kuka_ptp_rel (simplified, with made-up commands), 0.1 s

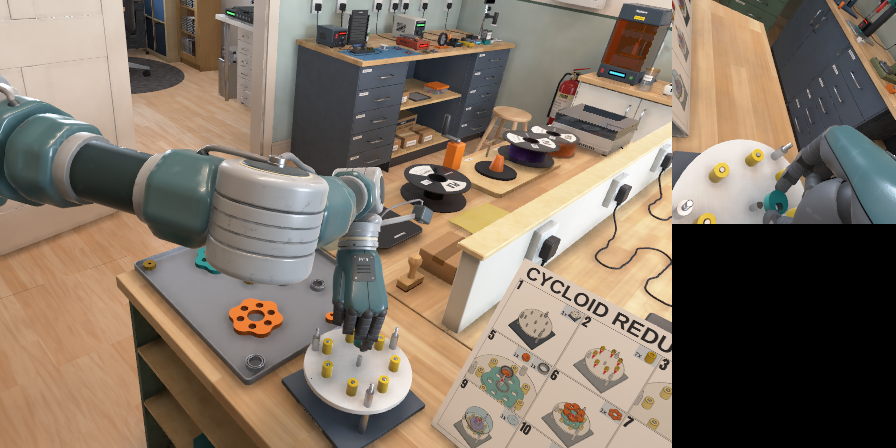R joints 97 69 -116 98 -105 104 -24, 425 -449 132, 1 0 -100, -60 -80 -1, 9, tips 15 29 124, 15 62 125, 7 44 64, -10 43 57, -22 42 52. Torso joints 776. Base. Camera -46 -775 659, 65 56 -51, 70 -70 12

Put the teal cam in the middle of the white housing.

PTP_REL {A1 -0.50, A2 0.05, A3 0.07, A4 -0.19, A5 -0.24, A6 -0.41, A7 -0.04}
GRIP(0.0)
SET_middle({middle_x 0.1, middle_y 0.0, middle_z 1.1})
SET_torso({t1 1.7})
